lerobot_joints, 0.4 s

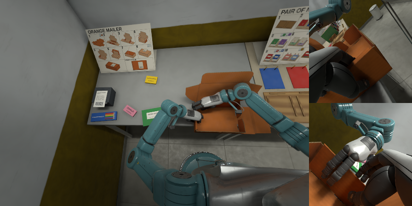R joints 46 4 -48 83 77 -65 -53, 418 129 896, -5 40 -91, -13 90 41, 32, tips 16 24 124, 21 72 126, 5 70 124. L joints 19 40 -24 115 79 -78 -55, 364 153 850, 1 -13 -99, 1 99 -13, 3, tips 17 -42 122, 24 -59 125, 4 -60 124. Torso joints 306. Base. Camera 149 251 1648, 37 16 -91, 5 -99 -15
{"right_j1.pos": 45.6, "right_j2.pos": 4.1, "right_j3.pos": -48.4, "right_j4.pos": 83.3, "right_j5.pos": 77.3, "right_j6.pos": -64.7, "right_j7.pos": -52.9, "right_grip.pos": 34, "right_thumb_x.pos": 15.7, "right_thumb_y.pos": 23.8, "right_thumb_z.pos": 123.8, "right_index_x.pos": 21.1, "right_index_y.pos": 72.1, "right_index_z.pos": 125.7, "right_middle_x.pos": 4.5, "right_middle_y.pos": 70.3, "right_middle_z.pos": 124.4, "left_j1.pos": 19.5, "left_j2.pos": 39.6, "left_j3.pos": -23.9, "left_j4.pos": 115.0, "left_j5.pos": 78.8, "left_j6.pos": -78.1, "left_j7.pos": -54.5, "left_grip.pos": 3, "left_thumb_x.pos": 17.4, "left_thumb_y.pos": -41.6, "left_thumb_z.pos": 121.9, "left_index_x.pos": 24.0, "left_index_y.pos": -59.1, "left_index_z.pos": 125.5, "left_middle_x.pos": 4.0, "left_middle_y.pos": -60.1, "left_middle_z.pos": 124.1, "t1.pos": 305.6, "forward.pos": 0.0, "left.pos": 0.0, "turn_left.pos": 0.0}

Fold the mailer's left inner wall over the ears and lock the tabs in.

{"right_j1.pos": 45.6, "right_j2.pos": 3.9, "right_j3.pos": -49.3, "right_j4.pos": 81.6, "right_j5.pos": 76.2, "right_j6.pos": -64.9, "right_j7.pos": -53.0, "right_grip.pos": 17, "right_thumb_x.pos": 15.7, "right_thumb_y.pos": 23.9, "right_thumb_z.pos": 123.9, "right_index_x.pos": 21.0, "right_index_y.pos": 63.9, "right_index_z.pos": 124.2, "right_middle_x.pos": 3.4, "right_middle_y.pos": 68.1, "right_middle_z.pos": 126.4, "left_j1.pos": 19.6, "left_j2.pos": 39.7, "left_j3.pos": -23.8, "left_j4.pos": 114.8, "left_j5.pos": 79.0, "left_j6.pos": -78.2, "left_j7.pos": -54.7, "left_grip.pos": 0, "left_thumb_x.pos": 14.9, "left_thumb_y.pos": -42.2, "left_thumb_z.pos": 122.1, "left_index_x.pos": 21.0, "left_index_y.pos": -55.6, "left_index_z.pos": 123.9, "left_middle_x.pos": 3.9, "left_middle_y.pos": -59.8, "left_middle_z.pos": 124.1, "t1.pos": 304.8, "forward.pos": -0.1, "left.pos": 0.0, "turn_left.pos": 0.0}
